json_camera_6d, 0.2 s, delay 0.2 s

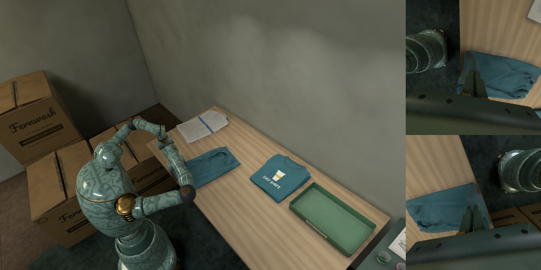R -144 241 1590, 21 69 69, -87 46 -19, 4. L -238 118 1744, 21 69 69, 87 -45 19, 4. Base. Camera 1428, -14 -73 -67
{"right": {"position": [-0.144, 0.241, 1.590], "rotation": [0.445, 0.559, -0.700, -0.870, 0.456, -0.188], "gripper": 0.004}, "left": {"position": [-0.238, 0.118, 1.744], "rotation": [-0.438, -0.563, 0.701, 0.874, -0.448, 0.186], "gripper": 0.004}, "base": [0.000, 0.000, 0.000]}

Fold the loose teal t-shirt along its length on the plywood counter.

{"right": {"position": [-0.144, 0.241, 1.590], "rotation": [0.444, 0.559, -0.700, -0.870, 0.456, -0.188], "gripper": 0.002}, "left": {"position": [-0.239, 0.118, 1.744], "rotation": [-0.438, -0.563, 0.701, 0.875, -0.448, 0.186], "gripper": 0.003}, "base": [0.038, -0.005, 0.000]}
